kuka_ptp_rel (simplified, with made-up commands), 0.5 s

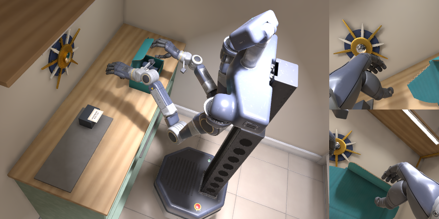R joints 76 -22 -37 119 79 -44 -83, 482 -273 211, 89 3 -46, 46 0 89, 51, tips 15 12 125, 21 78 126, 4 79 126, -12 82 122, -28 84 109. L joints -30 31 -1 88 -23 -55 33, 613 -47 182, 49 -21 -84, -86 1 -50, 54, tips 15 -13 124, 21 -81 125, 4 -82 125, -12 -82 122, -27 -84 109. Torso joints 582. Base. Camera 192 903 1234, 8 -62 -78, -94 -31 14

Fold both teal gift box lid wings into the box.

R: PTP_REL {A1 1.80, A2 36.29, A3 -2.79, A4 -7.16, A5 -15.02, A6 -7.62, A7 44.78}
R: GRIP(53.7)
R: SET_index({index_x 0.1, index_y 3.0, index_z 0.0})
R: SET_middle({middle_x 0.0, middle_y 2.2, middle_z -0.2})
L: PTP_REL {A1 0.04, A2 -0.15, A3 0.01, A4 0.06, A5 0.02, A6 0.12, A7 0.01}
L: GRIP(53.2)
SET_torso({t1 0.8})
